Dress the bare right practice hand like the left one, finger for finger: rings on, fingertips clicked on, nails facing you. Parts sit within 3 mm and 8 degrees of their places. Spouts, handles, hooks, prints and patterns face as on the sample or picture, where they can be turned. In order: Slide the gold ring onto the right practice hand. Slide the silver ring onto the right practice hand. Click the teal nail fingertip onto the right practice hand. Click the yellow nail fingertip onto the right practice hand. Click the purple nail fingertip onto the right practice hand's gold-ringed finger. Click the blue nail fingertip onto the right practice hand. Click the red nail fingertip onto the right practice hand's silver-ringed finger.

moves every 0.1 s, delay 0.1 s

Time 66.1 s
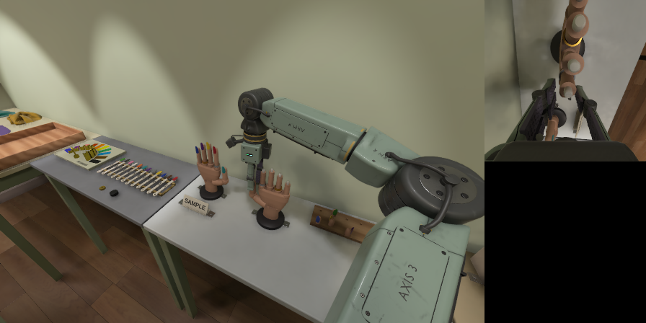C533 R508597368500600500466500406033e568552302

R500482500
R499472500
R500464500
R500459500
R503459499
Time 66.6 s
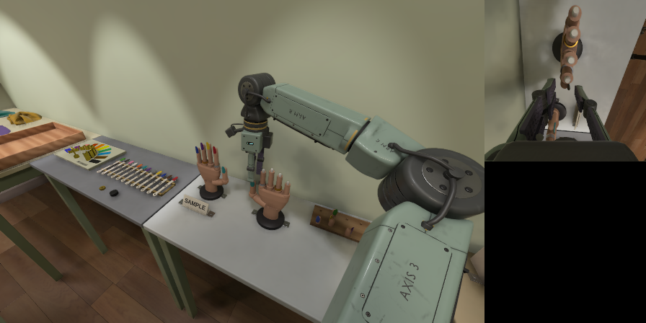C533 R508587368500600500466500406033e566548301

R510461498
R524471494500501500500
R540487490500502500500
R550502487500503500500
R552512486500503500500
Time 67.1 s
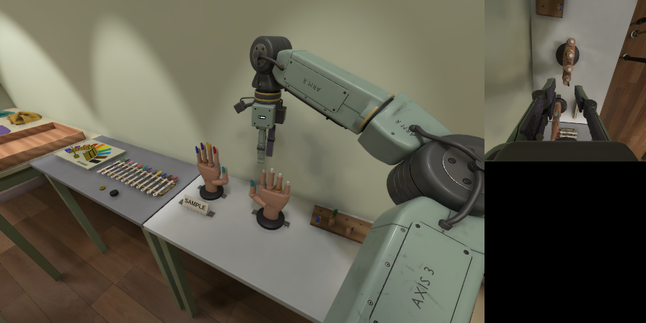C533 R517571366500600500465500406033e566542297

R550521487500503499500
R547528488499503499500
R544532489499503500500
R542533489500503500500
R544534489500504500500
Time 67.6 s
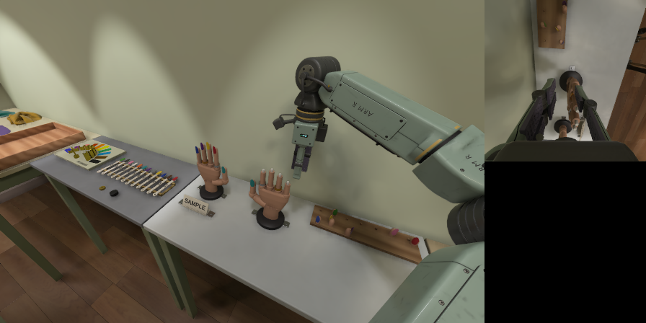C533 R542581359500600500460500408033e581549283

R542533489500504500500
R542534489500503500500
R543535489500503499500
R536534491500503499500
R528535493
